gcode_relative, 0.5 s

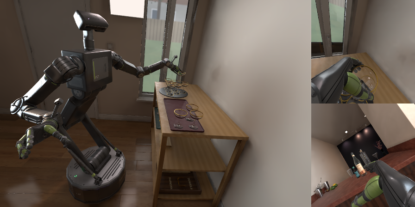R 315 -572 1032, 95 -30 -12, -23 -89 40, 96, tips 15 -12 123, 21 106 124, 4 106 125, -13 107 122, -28 104 102. L 549 757 1047, 78 9 -62, 13 -99 1, 82, tips 14 3 125, 21 -97 126, 3 -91 126, -12 -89 122, -28 -91 109. Base. Camera 729 -840 1386, -24 88 -42, 95 30 9

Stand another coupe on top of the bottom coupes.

T1 G91 G1 X-0.5 Y-0.3 Z0.0
T2 G91 G1 X-0.3 Y-0.4 Z-3.0 A0.0 B0.0 C0.0 S90.7
T2 M100 (thumb) -0.4 27.9 -3.3
T2 M100 (index) 0.3 -19.1 -2.0
T2 M100 (middle) -0.6 -15.6 0.5
T2 M100 (ring) 0.0 -6.2 0.0
T2 M100 (little) -0.1 -5.2 -2.4
